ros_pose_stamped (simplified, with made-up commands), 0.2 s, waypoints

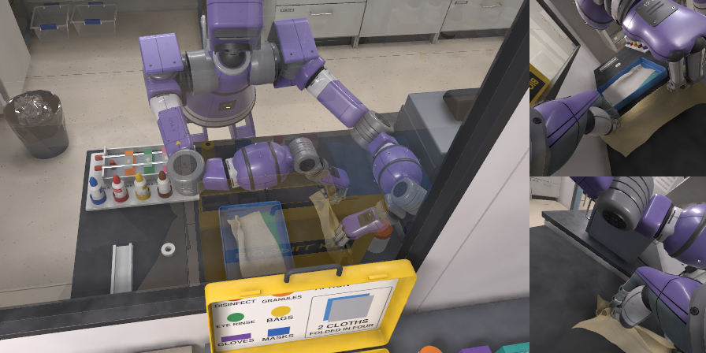R 425 208 116, 0 -1 -100, 13 99 -1, 0, tips 16 41 122, 24 51 126, 4 50 125, -12 47 122. L 584 208 115, 0 1 -100, 13 99 1, 0, tips 17 -64 118, 21 -75 125, 4 -68 124, -13 -69 122. Base. Camera 1152 -252 1169, -61 22 -76, 28 96 5
right_pose: {position: {x: 0.4254, y: 0.2077, z: 0.1161}, orientation: {x: -0.065, y: -0.998, z: 0.004, w: 0.001}}
right_gripper: {position: 0.0000}
right_thumb: {thumb_x: 0.0159, thumb_y: 0.0407, thumb_z: 0.1222}
right_index: {index_x: 0.0237, index_y: 0.0512, index_z: 0.1259}
right_middle: {middle_x: 0.0041, middle_y: 0.0496, middle_z: 0.1252}
right_ring: {ring_x: -0.0124, ring_y: 0.0469, ring_z: 0.1220}
left_pose: {position: {x: 0.5842, y: 0.2077, z: 0.1145}, orientation: {x: 0.065, y: 0.998, z: 0.003, w: 0.002}}
left_gripper: {position: 0.0000}
left_thumb: {thumb_x: 0.0170, thumb_y: -0.0636, thumb_z: 0.1181}
left_index: {index_x: 0.0208, index_y: -0.0748, index_z: 0.1255}
left_middle: {middle_x: 0.0035, middle_y: -0.0679, middle_z: 0.1239}
left_ring: {ring_x: -0.0126, ring_y: -0.0688, ring_z: 0.1219}
base: {forward: 0.0000, left: 0.0000, turn_left: 0.000}

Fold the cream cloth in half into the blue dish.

right_pose: {position: {x: 0.4253, y: 0.2080, z: 0.1159}, orientation: {x: -0.065, y: -0.998, z: 0.004, w: 0.001}}
right_thumb: {thumb_x: 0.0180, thumb_y: 0.0625, thumb_z: 0.1123}
right_index: {index_x: 0.0189, index_y: 0.0337, index_z: 0.1177}
right_middle: {middle_x: 0.0048, middle_y: 0.0406, middle_z: 0.1203}
right_ring: {ring_x: -0.0124, ring_y: 0.0473, ring_z: 0.1220}
left_pose: {position: {x: 0.5840, y: 0.2079, z: 0.1144}, orientation: {x: 0.065, y: 0.998, z: 0.003, w: 0.002}}
left_thumb: {thumb_x: 0.0184, thumb_y: -0.0740, thumb_z: 0.1120}
left_index: {index_x: 0.0204, index_y: -0.0594, index_z: 0.1223}
left_middle: {middle_x: 0.0039, middle_y: -0.0652, middle_z: 0.1231}
base: {forward: -0.0002, left: 0.0001, turn_left: 0.000}
